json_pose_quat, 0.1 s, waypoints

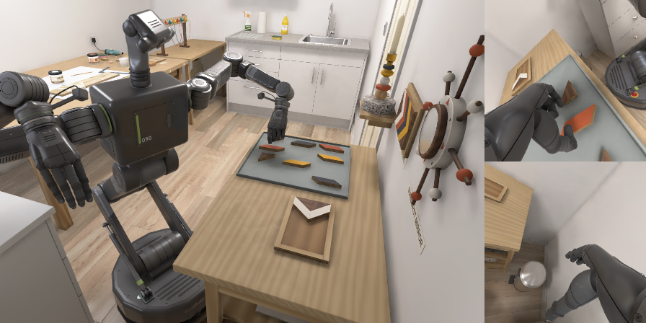R 330 -340 259, 0 0 -100, 100 0 0, 96, tips 15 -12 123, 21 106 124, 4 106 125, -13 107 122, -28 104 102. L 247 460 51, 1 -1 -100, -44 90 -1, 22, tips 17 -21 107, 17 -72 108, 6 -43 74, -10 -40 66, -22 -39 59. Base. Camera 964 -464 663, -59 61 -53, 71 71 2
{"right": {"position": [0.330, -0.340, 0.259], "rotation": [0.001, 0.707, 0.707, 0.000], "gripper": 0.096, "thumb": [0.015, -0.012, 0.123], "index": [0.021, 0.106, 0.124], "middle": [0.004, 0.106, 0.125], "ring": [-0.013, 0.107, 0.122], "little": [-0.028, 0.104, 0.102]}, "left": {"position": [0.247, 0.460, 0.051], "rotation": [0.004, -0.224, 0.975, -0.003], "gripper": 0.022, "thumb": [0.017, -0.021, 0.107], "index": [0.017, -0.072, 0.108], "middle": [0.006, -0.043, 0.074], "ring": [-0.010, -0.040, 0.066], "little": [-0.022, -0.039, 0.059]}, "base": [0.000, 0.000, 0.000]}

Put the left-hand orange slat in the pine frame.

{"right": {"position": [0.331, -0.340, 0.259], "rotation": [0.000, 0.707, 0.707, -0.001]}, "left": {"position": [0.238, 0.465, 0.021], "rotation": [0.001, -0.228, 0.974, 0.001], "thumb": [0.016, -0.021, 0.107], "index": [0.016, -0.073, 0.108], "middle": [0.006, -0.044, 0.073], "little": [-0.021, -0.039, 0.059]}, "base": [0.000, -0.001, 0.000]}
